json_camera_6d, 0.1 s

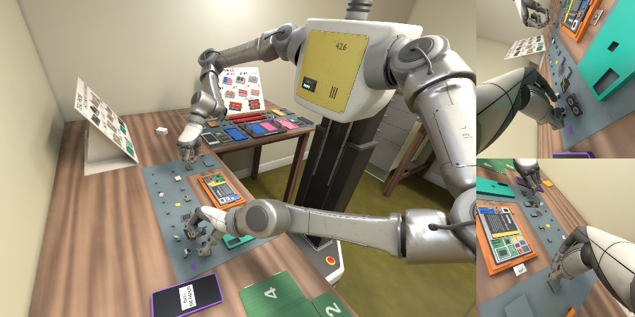R -175 15 838, -4 86 50, -44 44 -79, 0, tips 19 44 122, 20 57 123, 7 48 69, -11 46 61. L -113 221 564, -60 78 21, 53 58 -62, 6, tips 17 -35 122, 19 -67 124, 7 -47 80, -11 -44 71. Base. Camera 528, 7 -84 -54
{"right": {"position": [-0.175, 0.015, 0.838], "rotation": [0.900, 0.247, -0.360, -0.435, 0.440, -0.786], "gripper": 0.000, "thumb": [0.019, 0.044, 0.122], "index": [0.020, 0.057, 0.123], "middle": [0.007, 0.048, 0.069], "ring": [-0.011, 0.046, 0.061]}, "left": {"position": [-0.113, 0.221, 0.564], "rotation": [0.600, 0.256, 0.758, 0.535, 0.577, -0.618], "gripper": 0.006, "thumb": [0.017, -0.035, 0.122], "index": [0.019, -0.067, 0.124], "middle": [0.007, -0.047, 0.080], "ring": [-0.011, -0.044, 0.071]}, "base": [0.000, 0.000, 0.000]}

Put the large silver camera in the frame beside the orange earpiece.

{"right": {"position": [-0.200, 0.004, 0.852], "rotation": [0.961, 0.178, -0.212, -0.273, 0.490, -0.828], "gripper": 0.000, "thumb": [0.019, 0.046, 0.121], "index": [0.020, 0.055, 0.122], "middle": [0.007, 0.048, 0.072], "ring": [-0.011, 0.045, 0.064]}, "left": {"position": [-0.113, 0.222, 0.565], "rotation": [0.592, 0.274, 0.758, 0.526, 0.581, -0.621], "gripper": 0.005, "thumb": [0.017, -0.035, 0.122], "index": [0.019, -0.067, 0.124], "middle": [0.007, -0.047, 0.080], "ring": [-0.011, -0.044, 0.071]}, "base": [0.000, 0.000, 0.000]}
